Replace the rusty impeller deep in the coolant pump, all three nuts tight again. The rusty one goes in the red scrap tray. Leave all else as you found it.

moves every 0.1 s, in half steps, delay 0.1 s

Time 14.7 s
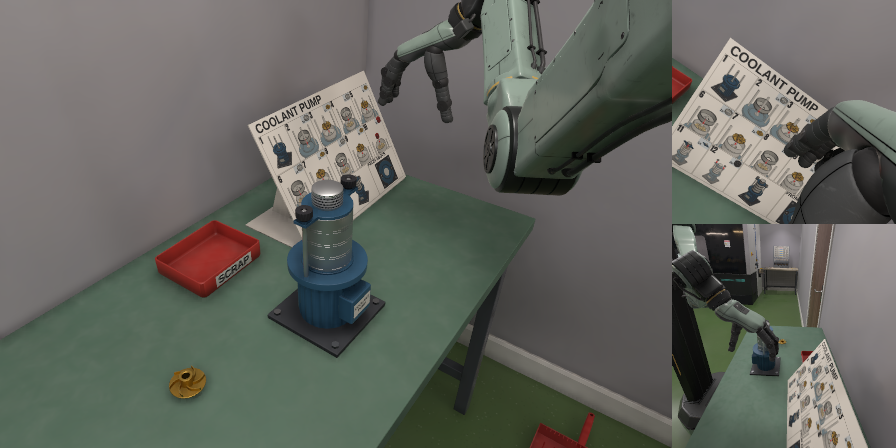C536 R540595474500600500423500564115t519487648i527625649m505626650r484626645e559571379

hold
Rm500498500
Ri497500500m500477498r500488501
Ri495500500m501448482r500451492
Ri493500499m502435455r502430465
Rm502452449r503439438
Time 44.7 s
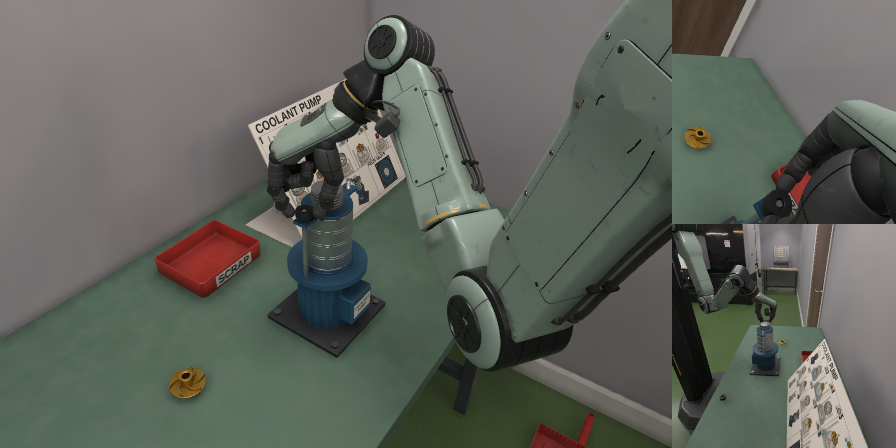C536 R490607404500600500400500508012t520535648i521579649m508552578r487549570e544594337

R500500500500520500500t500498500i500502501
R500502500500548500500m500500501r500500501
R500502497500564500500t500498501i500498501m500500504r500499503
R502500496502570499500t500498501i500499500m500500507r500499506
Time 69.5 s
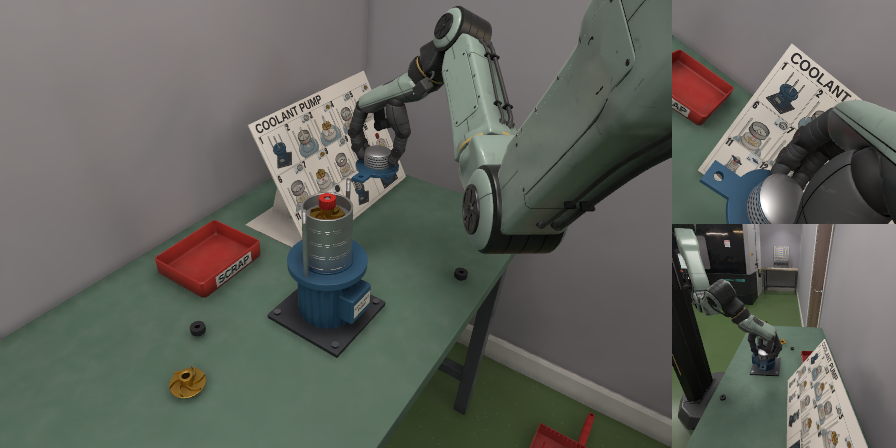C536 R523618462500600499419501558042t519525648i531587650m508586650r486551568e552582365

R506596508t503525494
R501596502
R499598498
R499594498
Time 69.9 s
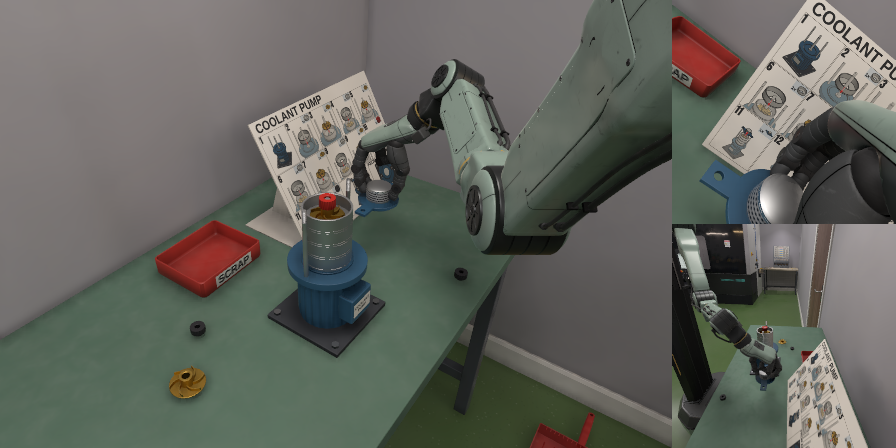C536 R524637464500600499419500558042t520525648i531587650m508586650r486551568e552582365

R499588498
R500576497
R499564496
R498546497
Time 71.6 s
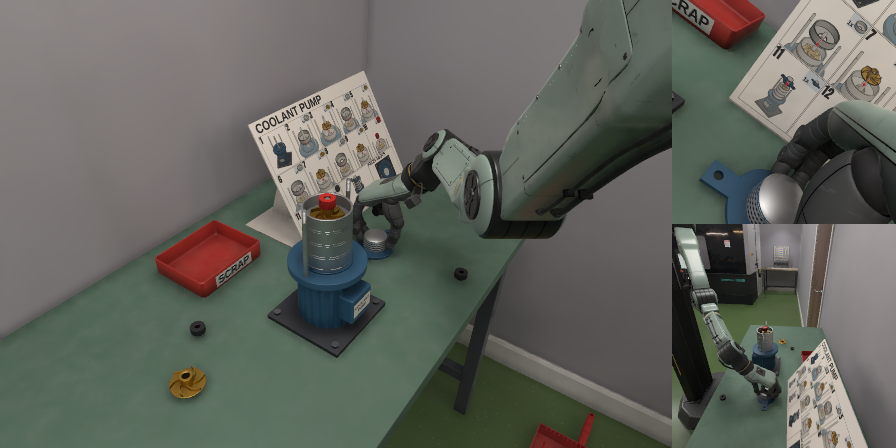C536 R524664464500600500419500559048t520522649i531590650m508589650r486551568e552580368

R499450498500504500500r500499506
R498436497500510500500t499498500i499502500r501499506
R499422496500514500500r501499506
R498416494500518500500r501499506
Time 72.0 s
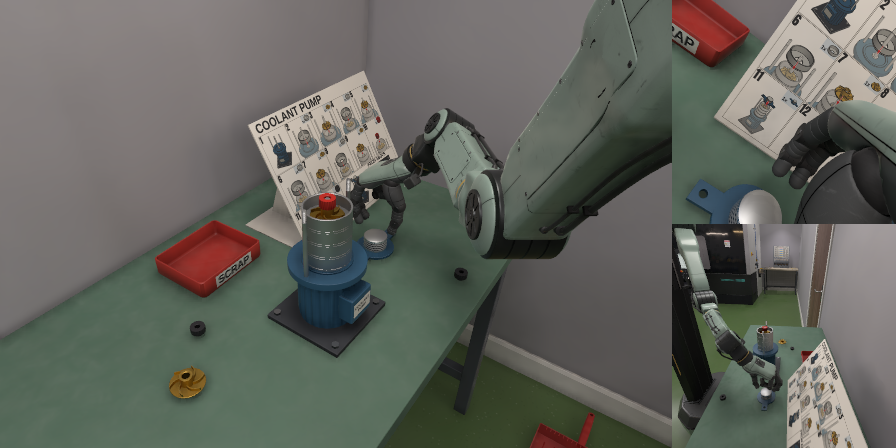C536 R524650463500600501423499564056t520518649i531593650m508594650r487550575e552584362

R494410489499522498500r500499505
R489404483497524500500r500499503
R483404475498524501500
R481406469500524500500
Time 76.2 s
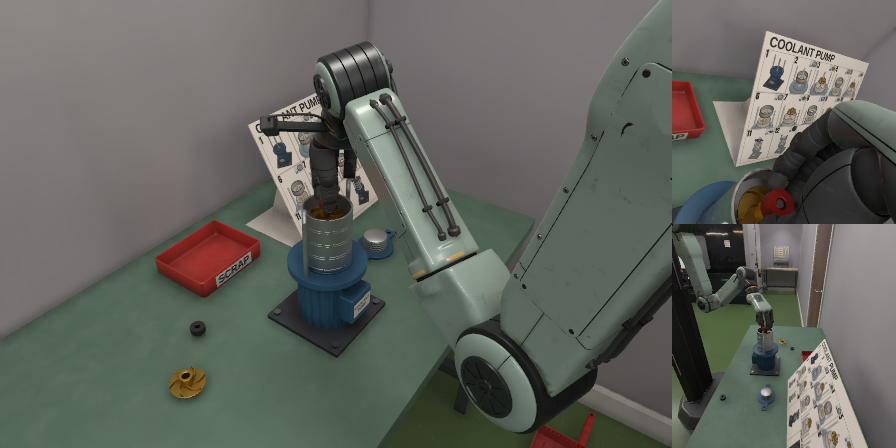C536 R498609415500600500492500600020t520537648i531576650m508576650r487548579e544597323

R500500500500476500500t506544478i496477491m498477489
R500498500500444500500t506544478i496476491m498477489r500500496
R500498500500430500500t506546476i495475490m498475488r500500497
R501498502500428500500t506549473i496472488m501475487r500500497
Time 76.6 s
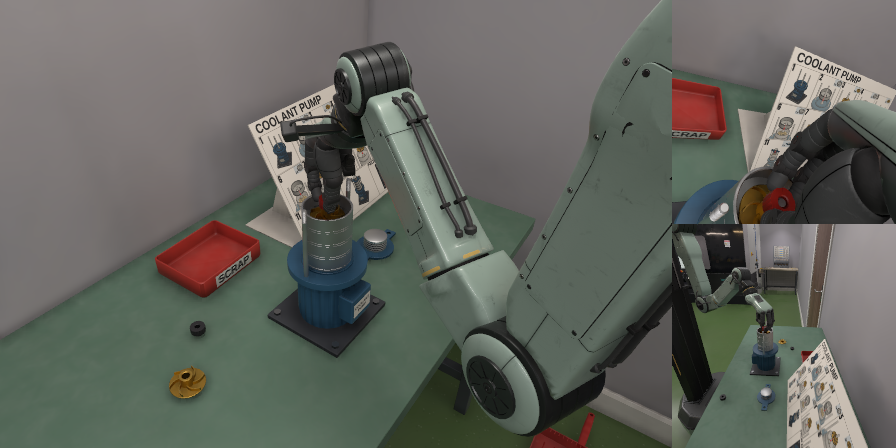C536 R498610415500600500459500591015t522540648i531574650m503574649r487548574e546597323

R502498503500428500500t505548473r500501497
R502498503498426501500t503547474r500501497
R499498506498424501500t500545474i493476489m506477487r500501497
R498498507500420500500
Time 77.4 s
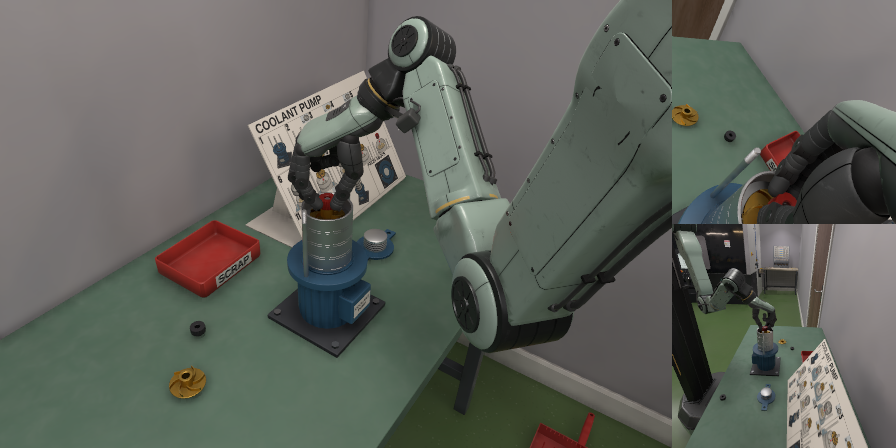C536 R498610414499600500400499510012t526542647i527569648m510576650r487550568e546593342

hold
hold
R501496512t496525490i500490496m498485494
Rt501500500i499500500m500499500r500499500
Rt500499500i499501500m500501500
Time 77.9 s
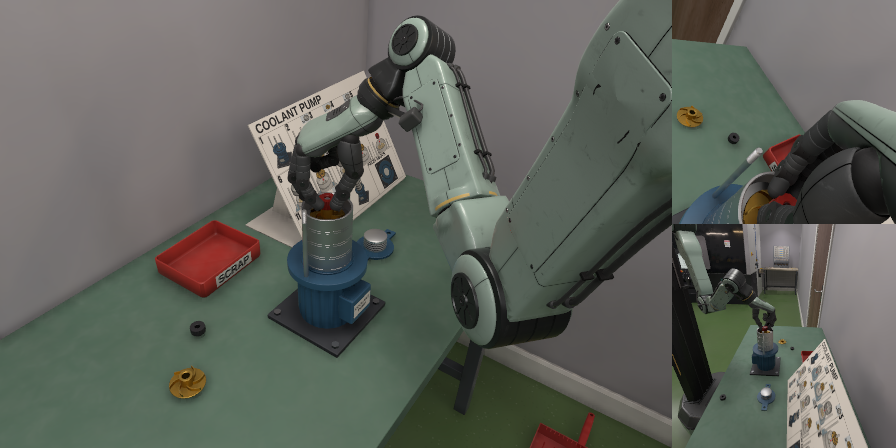C536 R498610414499600500400499509012t526542647i528569648m510577650r487551567e546593342

R502496509i499501500
Rt498500499m500500499
Ri500499499m500501499
Rt497496499i499502499m500504499r500500501
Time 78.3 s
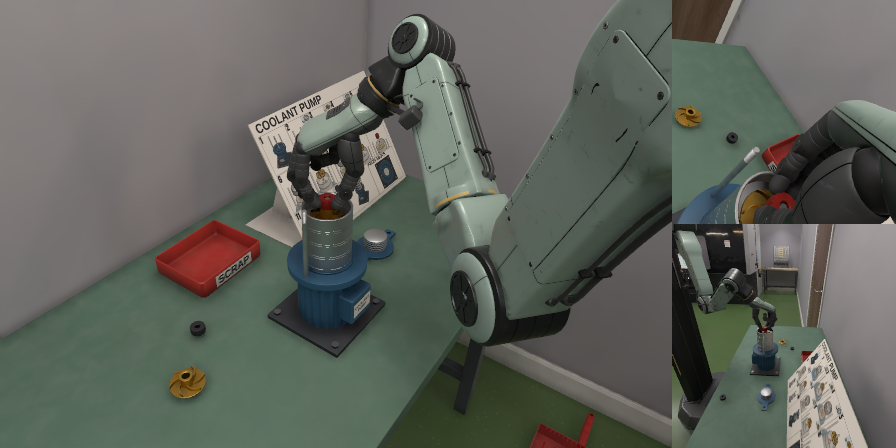C536 R498609414499600500400499510018t528539648i528573649m510578650r487550567e545593343

R501498504499506498500t494490501i501509500m499508500r500499506
R501500504499530498500t491489501i502512500m499506500r500497507
R501502502500556500500i503512501m498502501r500498508
R500502497502566499500t497498501i502503501m499498500r500500506
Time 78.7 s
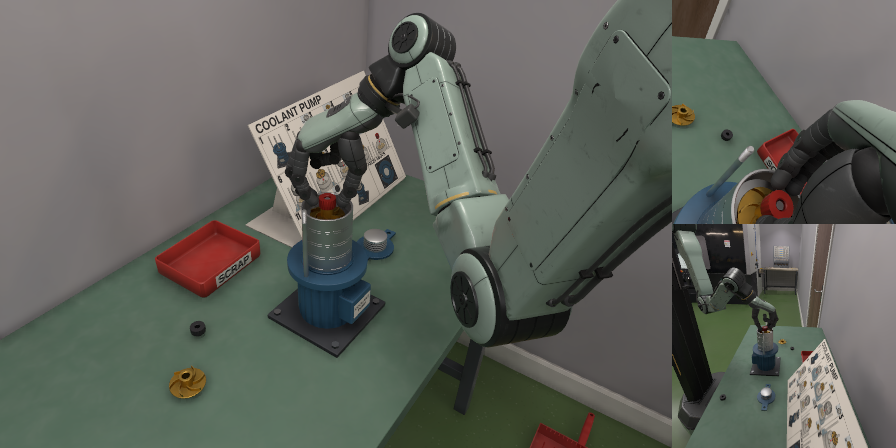C536 R498609415500600499403500525037t521529648i529584649m509585650r487548573e546594338

R501500494502564499500t500501500i501498501r500501505
R510498490501540502500i501496500
R518498484
R508498468
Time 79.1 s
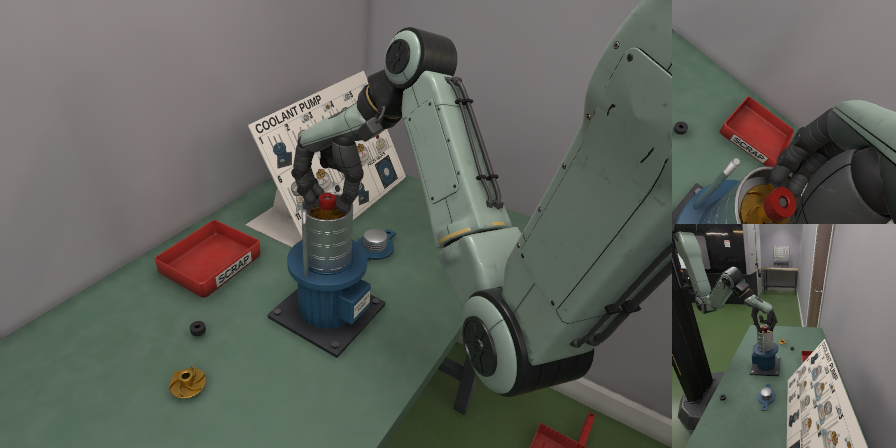C536 R499609414500600500419500558036t519529648i530584650m508584650r487549579e547596330

R489500457
R457502491m500490498
R439500533m500487497
R476500544499500498500m500496499
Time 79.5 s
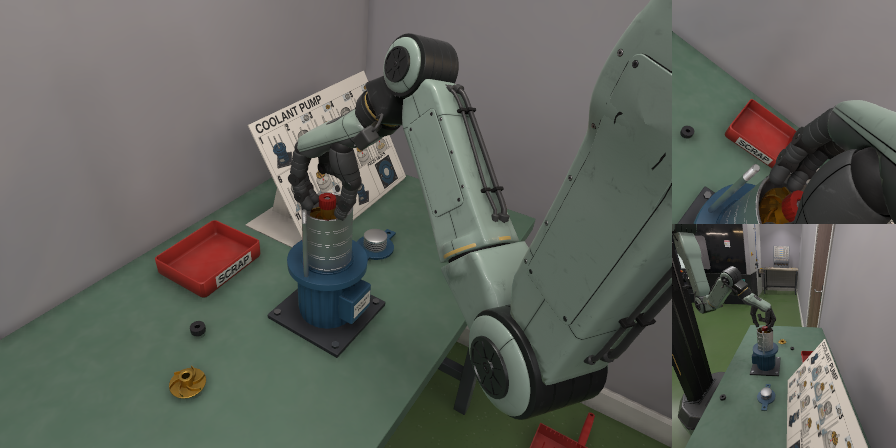C536 R494609411499600500419499558035t519529648i531583650m508583650r487549579e545596330

R524502537m500501500
R529500540
R522496547t493503500
R542498515t492509499
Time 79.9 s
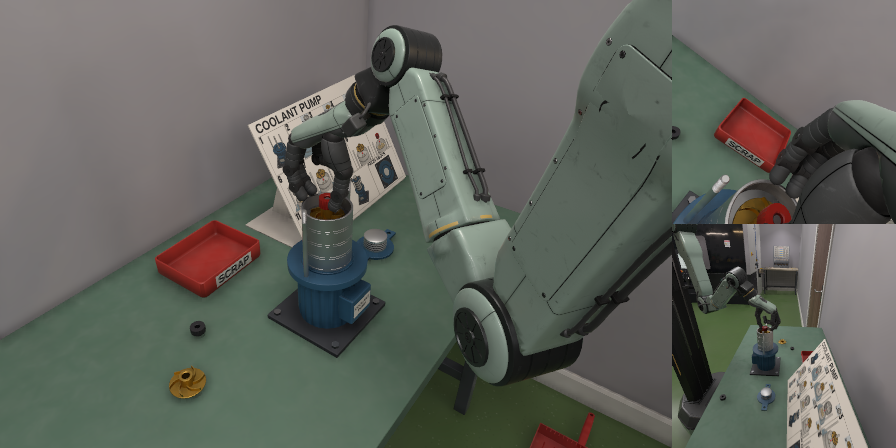C536 R496609418500600499419501559042t525522649i531583650m508582649r487549579e545595334

R563502473t496510499
R530502454t500503500
R481498454t502500500
R468500446t502498500i500490499
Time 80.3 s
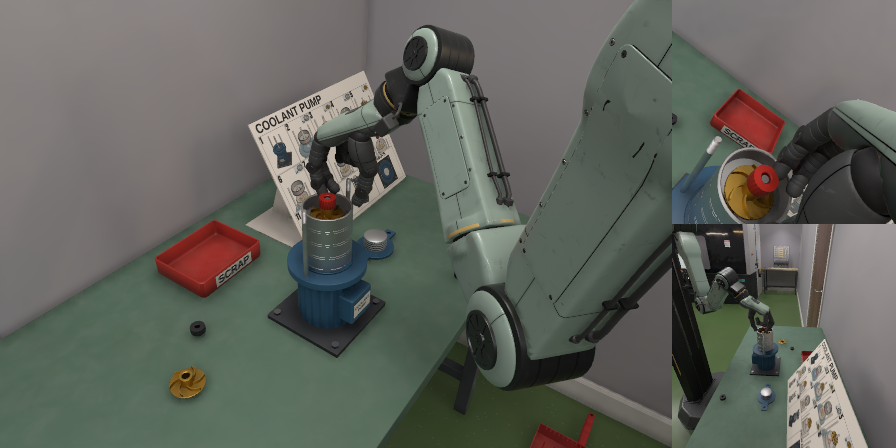C536 R503609416499600500419499559038t518531648i531593651m508583649r487549579e548597329

R472500448i499488499
R454502488i499493499m501491498
R440500534i500499500m500488498
R478500546i500502500m500496499
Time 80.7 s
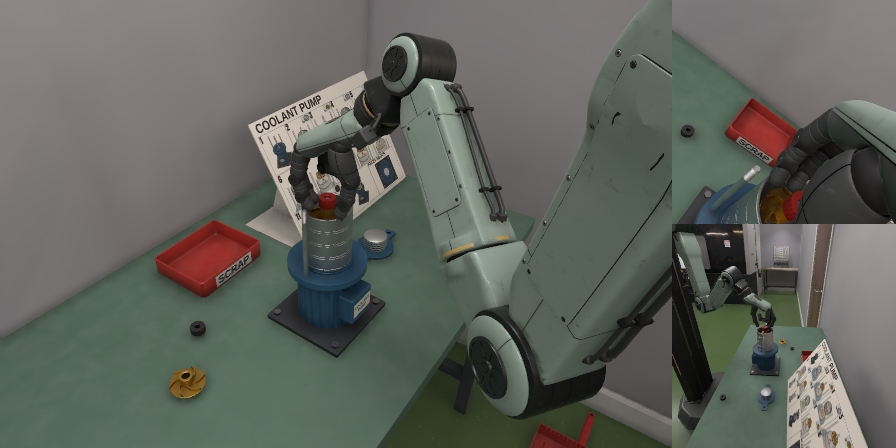C536 R496609410500600500419500559035t519529648i531581650m508585650r487549579e547597327

R523502535m500500501
R529500540m500502500
R522498547t493503499
R542498515t493508499m500501500
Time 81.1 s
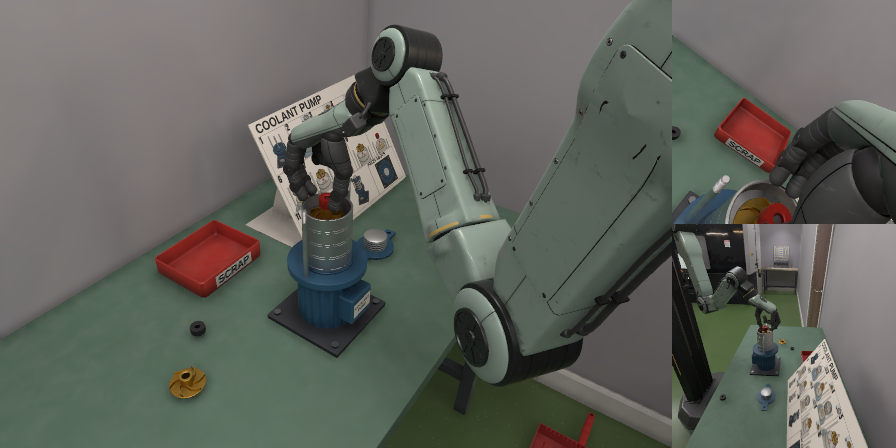C536 R496609419500600499419500559042t523521649i531583650m508583650r487549579e545595336

R563500473t497509499
R530500454t500502500
R481498454t501500500i500499500
R467502445t502499500i501491499
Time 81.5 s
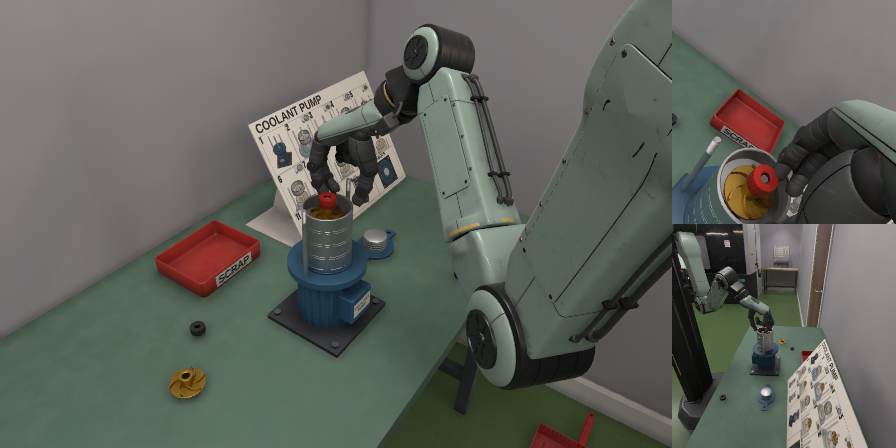C536 R503608416499600501419499559039t518531648i530593651m508583650r487549579e548597329

R472500448i500487499
R453502489m501491498
R442502536i500499500m500488497
R478500546i500502500m500496499
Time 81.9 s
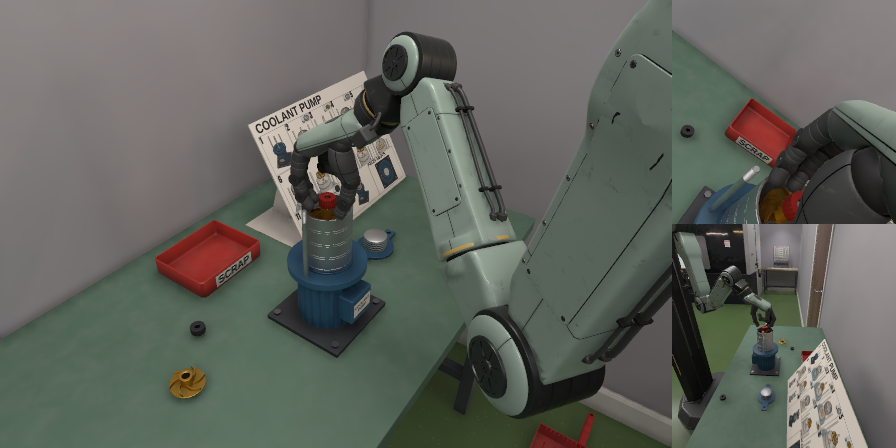C536 R496609410500600500419500559034t519530648i531580650m508586650r487549579e547597327

R523500535i500503500m499500500
R528500539t497500500m500501500
R522498547t492502500
R542498515t491508499m500501500
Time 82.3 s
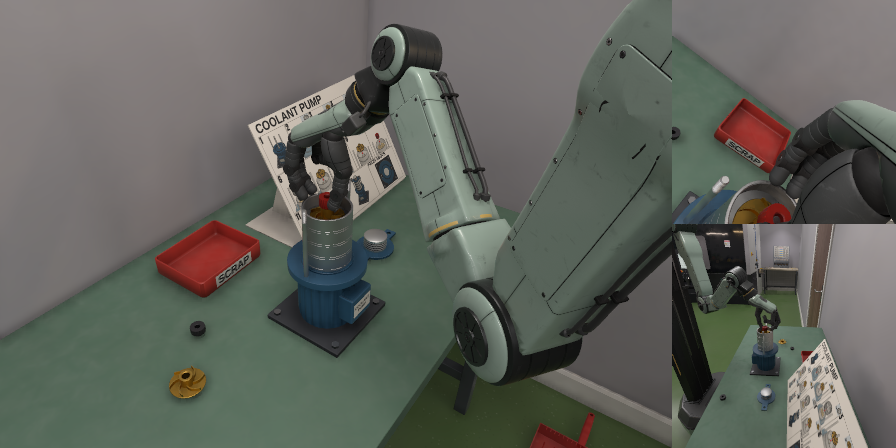C536 R496609418500600499419501559041t525522649i531583650m508582649r487549579e545595334

R563500473t496509499
R531502455t500503500
R483498452t502500500
R468500444i500491499
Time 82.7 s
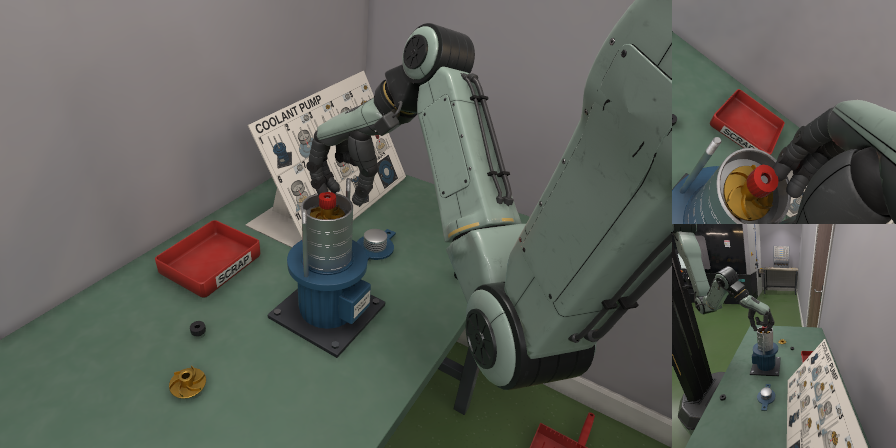C536 R503608416499600501419499559038t517530649i530593651m508583649r487549579e548597329

R470502450i500487498
R453504489i500492499m501491499
R442500536i500499500m501488498
R478498546i500502500m501496499
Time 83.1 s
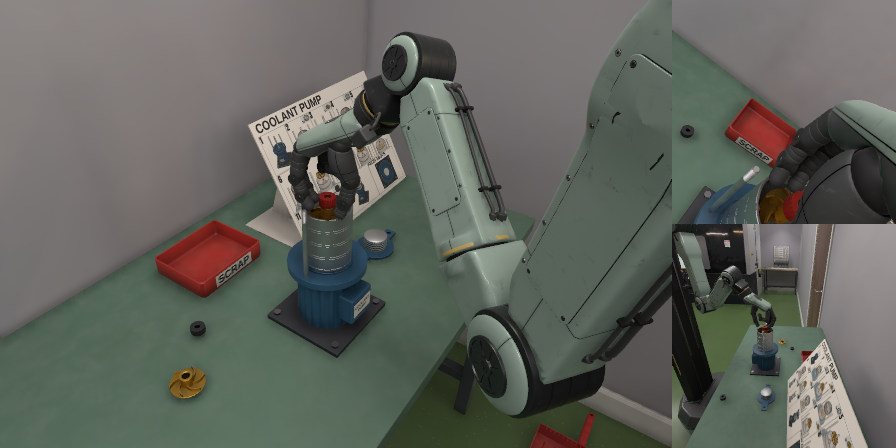C536 R496609410500600500419500559034t519530649i531580649m508586650r487549579e547597327

R524502534i500503500m500500499
R531500539m500501500
R522498547t493503499
R540498515t493508499m500501501
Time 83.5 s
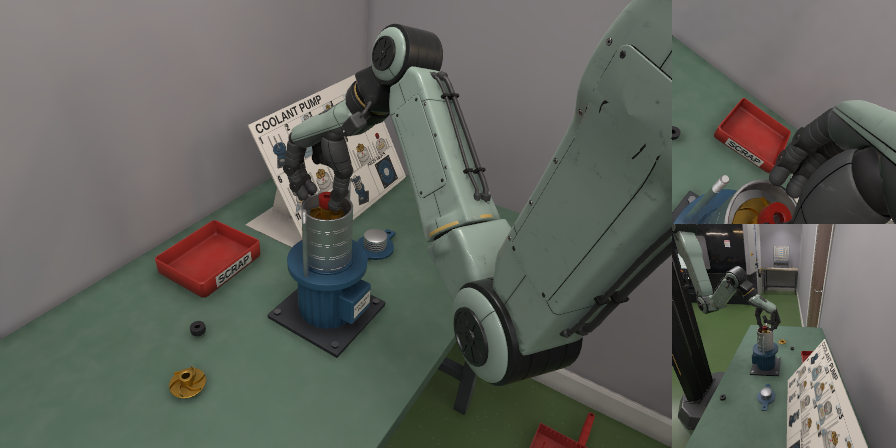C536 R497608419500600500419500559042t522522650i531583650m508582649r487549579e545595336

R562500472t497509499
R530500454t500502500
R484498454t501500500i500499500
R469502445t502498500i500491499
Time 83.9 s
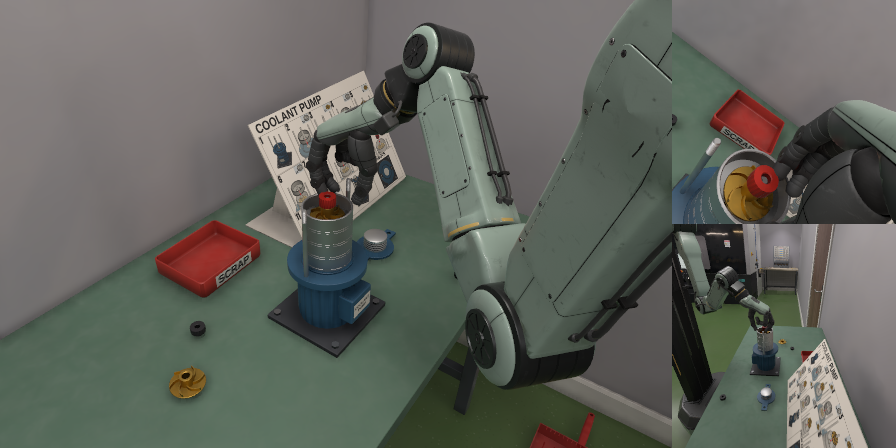C536 R503608416499600500419499559038t518531648i531593651m508583650r487549579e548596330

R470502450i499488499
R453504489i499492499m501491498
R442500536i500499500m500488497
R478498546i500502500m500496498
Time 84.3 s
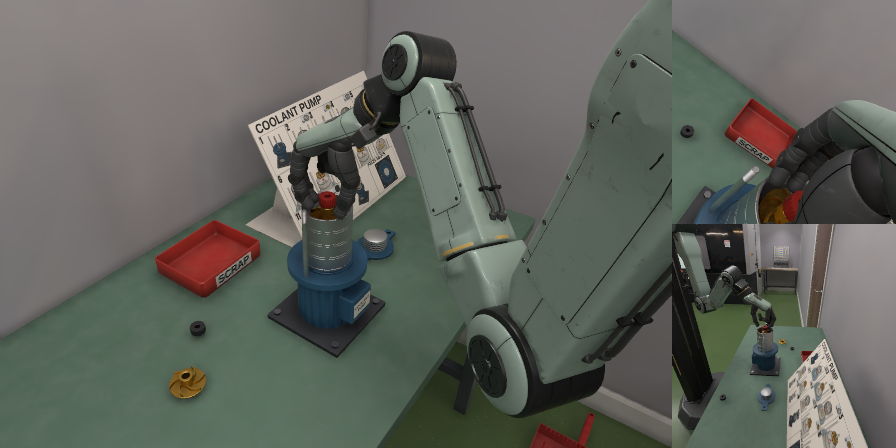C536 R496608410500600500419500559035t519529648i530581650m508586651r487549579e547597327

R523500535m500500499
R530500538m500502500
R520498545t493504500m500502501
R542498515t492509499m500501501
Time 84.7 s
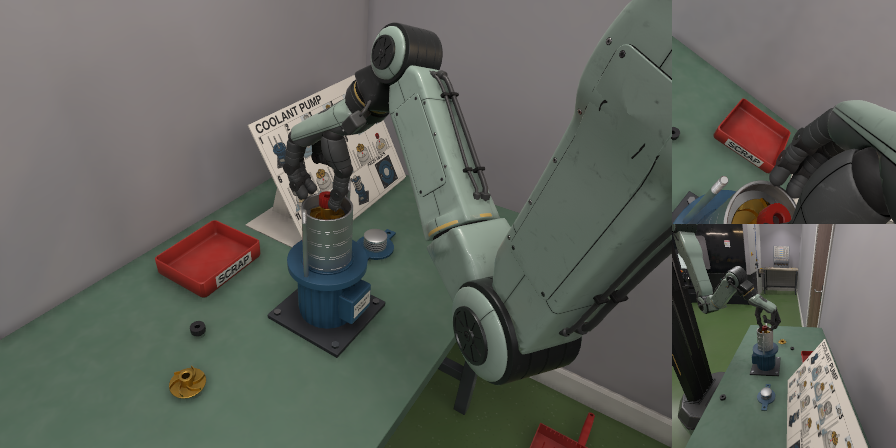C536 R496608419500600499419500559042t523521649i530583650m508583649r487549579e545595337

R563500473t496510499
R531502455t500503499
R482498458t502499500
R464502477i501491499
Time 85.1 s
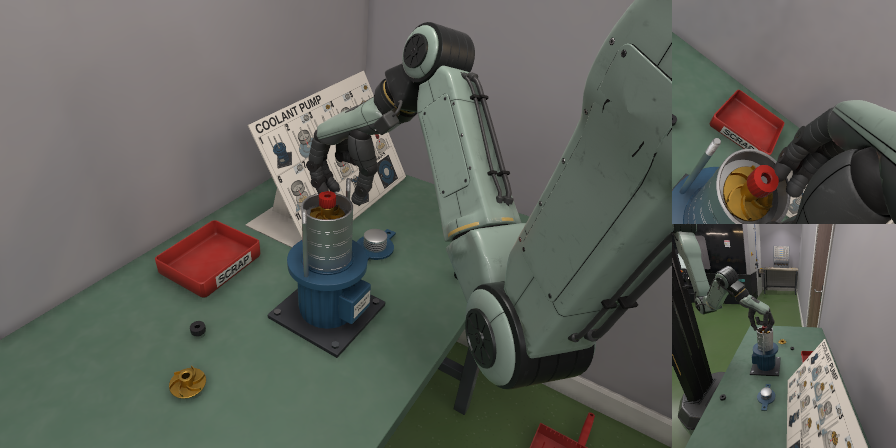C536 R503608416499600501419499559038t518531648i530593651m508583650r487549579e548596330

R470502501i500488499
R483500508i500493499
Ri500499500
Ri500502500
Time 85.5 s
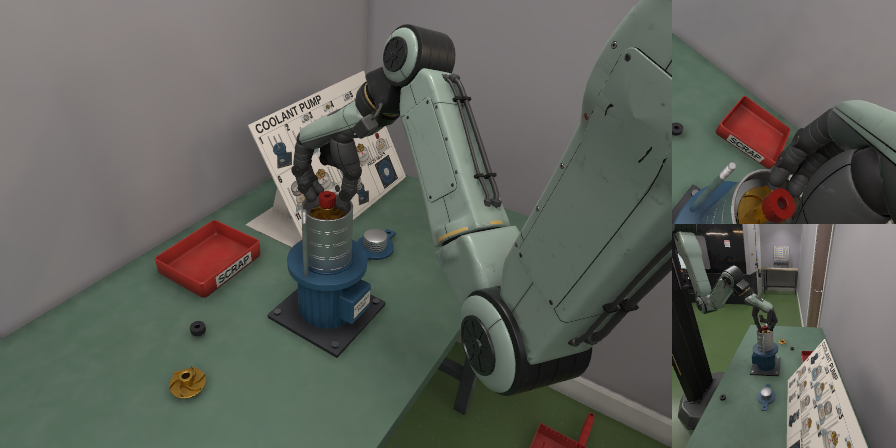C536 R498608415500600500419500559034t519529649i531581650m508584650r487549579e546596331

hold
R500500497
R511500491
R519498482
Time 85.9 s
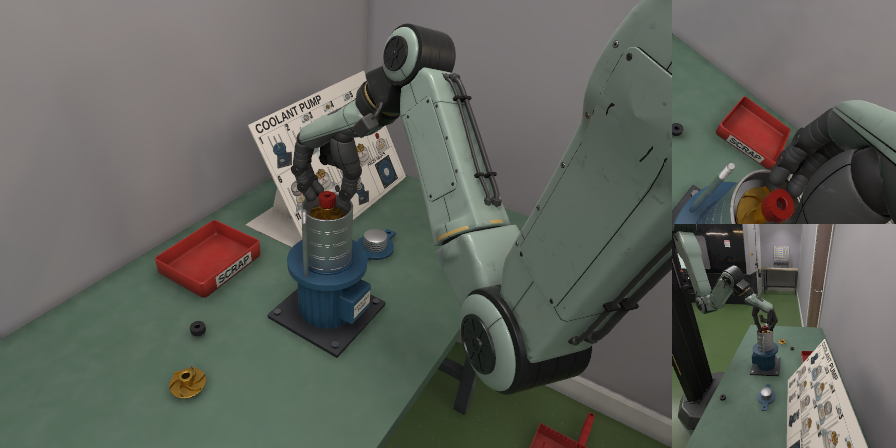C536 R498608415500600500419500559035t519529649i531583650m508584650r487549579e546596331

R508498465
R488500456m500496499
R457502491m501490498
R440500537m500486497
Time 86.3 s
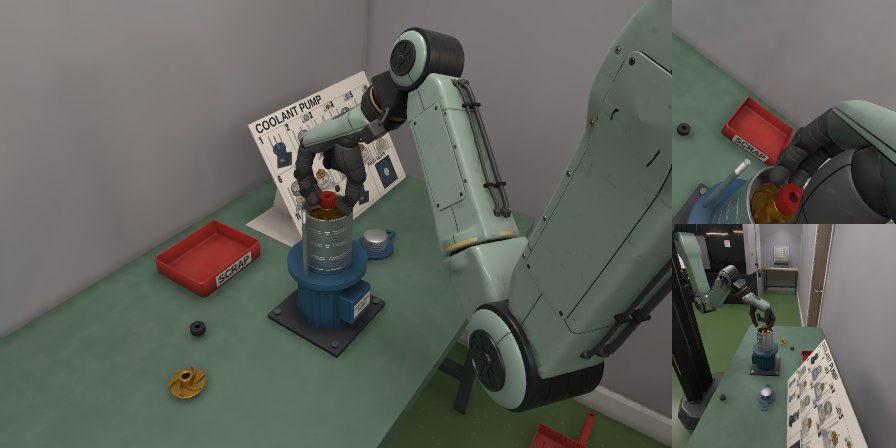C536 R499608409500600500419500559040t519529649i531583650m508593652r487549579e548597326

R476500547m500495499
R523502535m500501500
R531498539
R522496547t492503499
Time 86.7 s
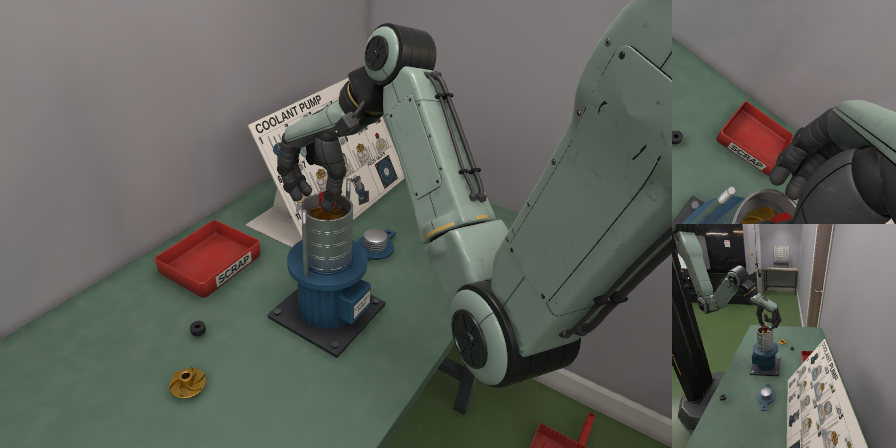C536 R494608416500600499419501558036t526527649i531583650m508581649r487549579e545595333

R542498515t492508498
R564502475t496509498
R531502455t500502500
R483498452t502500501
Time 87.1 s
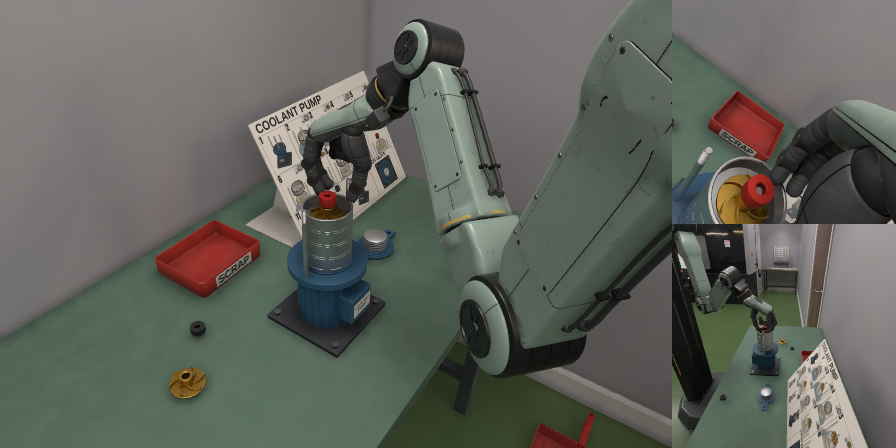C536 R505608418499600500419499559036t517530648i531588651m508583650r487549579e548596331

R468500444i501491499
R470500450i500487498
R453502489i499492499m501491498
R442500536i500499500m500488497
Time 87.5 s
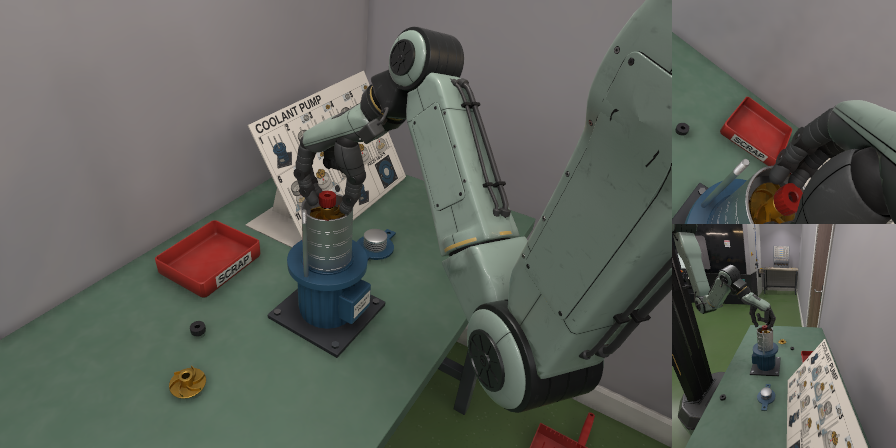C536 R498608409500600500419500559036t519529649i531581649m508589651r487549579e547597328

R478500546i500502501m500496499
R524502534m500500501
R531498539i500502500m500501501
R522498547t493502499m500501500
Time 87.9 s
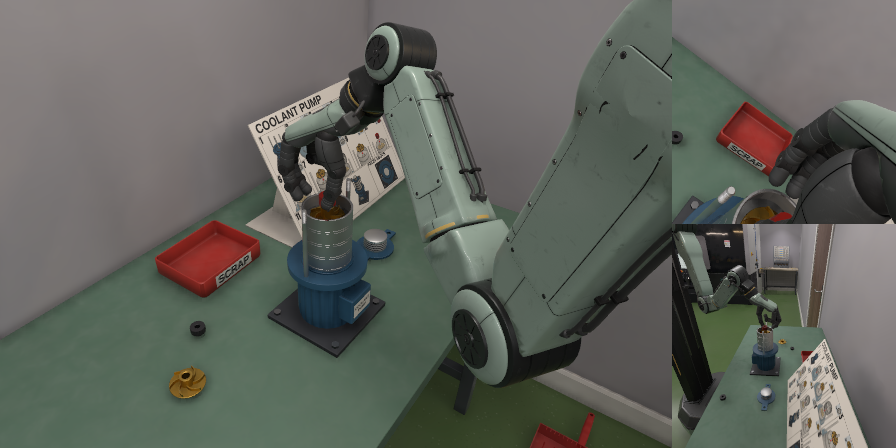C536 R495608417500600499419501559038t526525650i531582650m508582650r487549579e545595335

R541498516t492508498
R563502473t496509498
R531502455t500502500
R481498454
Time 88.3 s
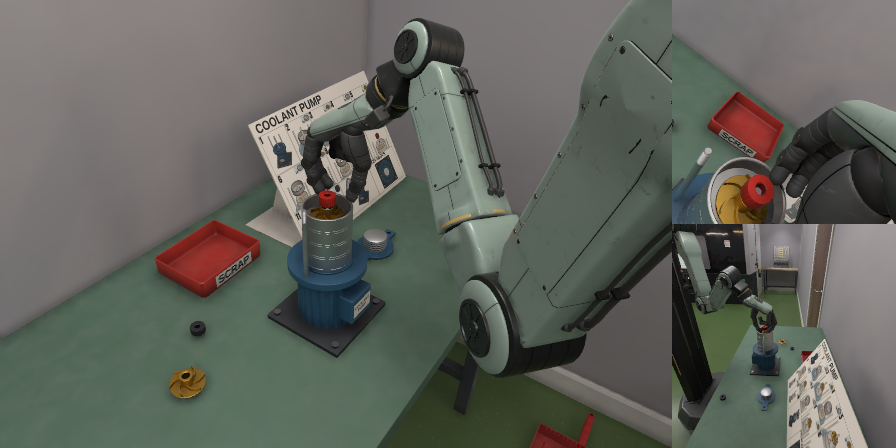C536 R505608418499600500419499559036t517530648i531589651m508583649r487549579e548596331

R467500445i500491499
R472500448t501499500i500488498
R454502488i500492499
R442500536i500499500m500488498
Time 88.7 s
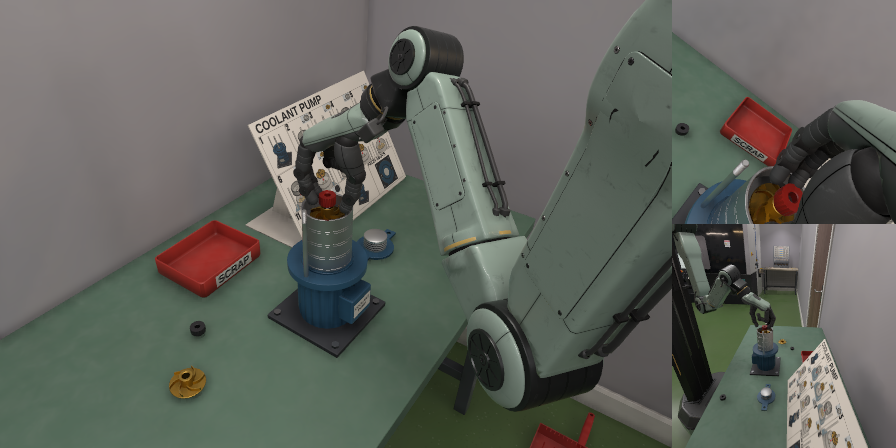C536 R498608409500600500419500559037t519530649i531582649m508589651r487549579e547597328

R478500546i500502500m500496499
R523502535i500503500m500499500
R529498540m500501500
R522498547t493503500
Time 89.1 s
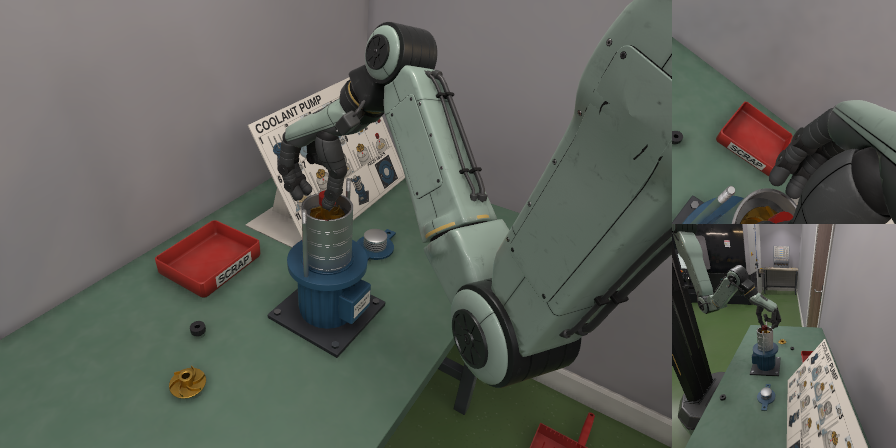C536 R495608417500600499419501559039t525524649i531583649m508582649r487549579e545595335

R542498515t493508499
R563502473t497509499
R530502454t500502499m500501500
R483498452t502500500i500499500
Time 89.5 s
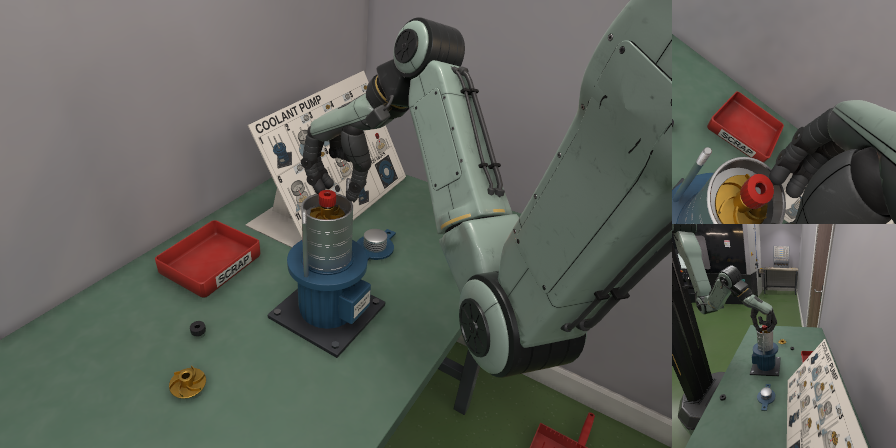C536 R504608419500600500419500559035t517530649i531584650m508583649r487549579e548596333

R467500445i500490499
R470500450i499487499
R454504490m501491498
R443502537i500499500m500489498
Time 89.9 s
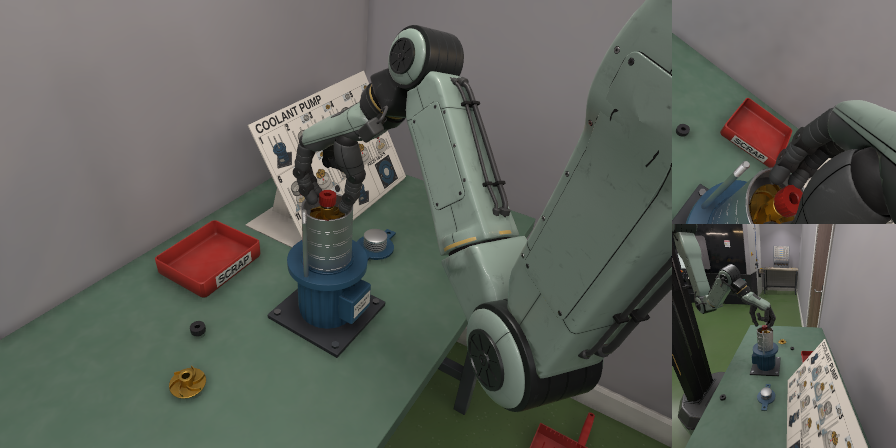C536 R497607409500600500419500559036t519529649i530581650m508588650r487549579e547597328

R479500547i500502500m500496500
R525502531m500500501
R537500509
R528498493t495503499i500501500
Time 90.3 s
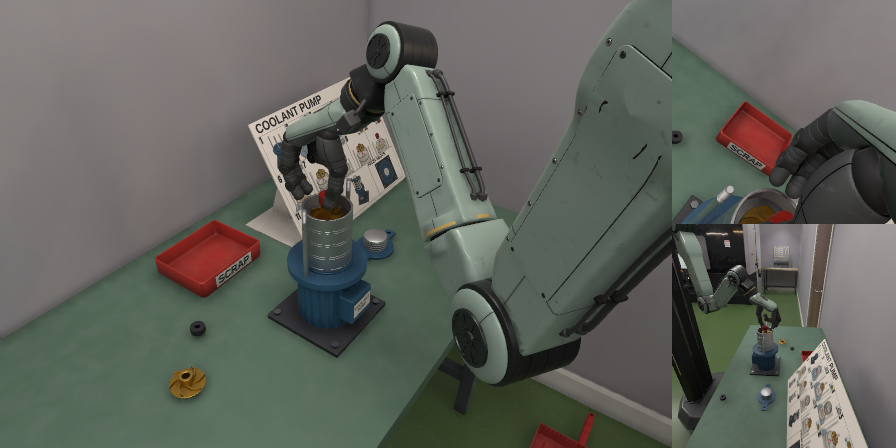C536 R496608416500600499419501559037t522526649i530582650m508582650r487549579e546596333

R512498493t498502500m500501500
R502500499
Rt501500500
Rt501500500
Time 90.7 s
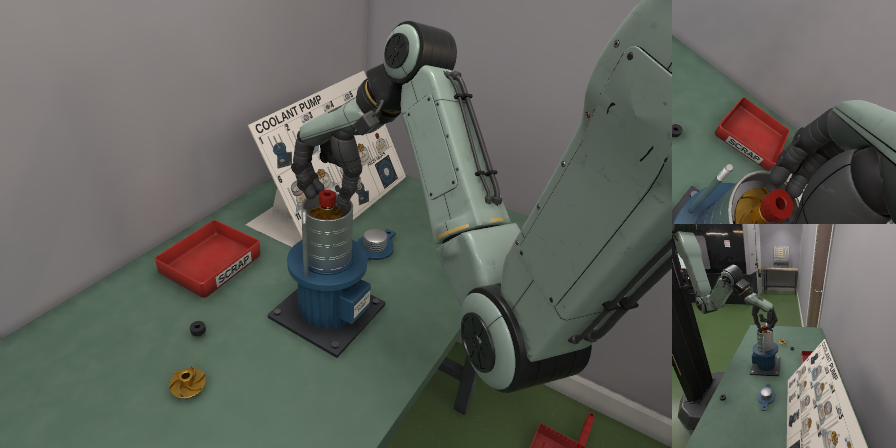C536 R498607415500600500419500559035t519529649i530583650m508583650r487549579e546596332

R502500499t501503500i500499500m500498500
R502502499t500505500i500496500m500494500
Rt500505500
R500502500t500505500i500496500m500494500
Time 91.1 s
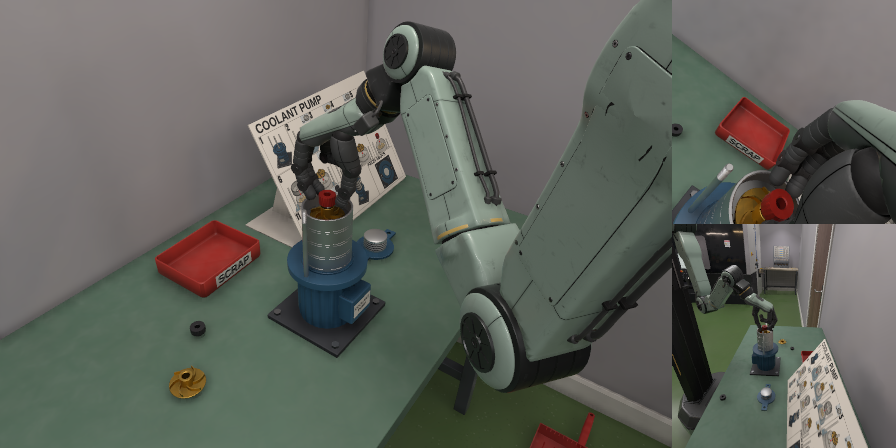C536 R498608415500600500419500559031t520532649i530582650m508581650r487549579e546596332

Rt500504500i500496500m500494500
Rt500504500i500496500m500499499
R500500500t500499500i500496500
Rt500501499i500501500m500497499
